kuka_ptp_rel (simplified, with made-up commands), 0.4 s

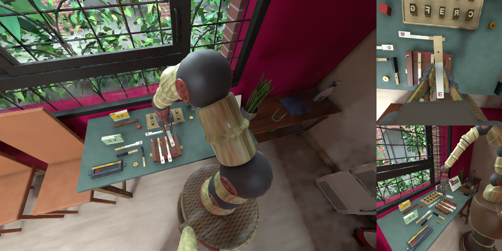R joints -7 3 36 105 -1 37 14, 486 56 142, -2 -1 -100, -12 -99 1, 21. Torso joints 247. Base. Camera 38 158 905, 47 -26 -84, -48 -88 0

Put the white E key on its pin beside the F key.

PTP_REL {A1 -10.92, A2 2.88, A3 2.47, A4 -0.46, A5 1.13, A6 -5.06, A7 15.03}
GRIP(11.8)
